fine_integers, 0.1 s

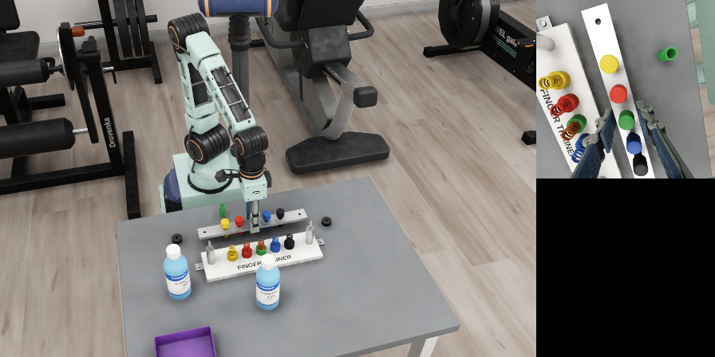R 318 73 944, 0 0 -100, -100 0 0, 36. Base. Camera 1325 -162 2034, -72 20 -67, 26 97 1
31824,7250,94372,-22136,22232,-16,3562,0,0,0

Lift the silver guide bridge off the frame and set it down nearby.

31826,7260,93921,-22120,22226,-30,2710,0,0,0
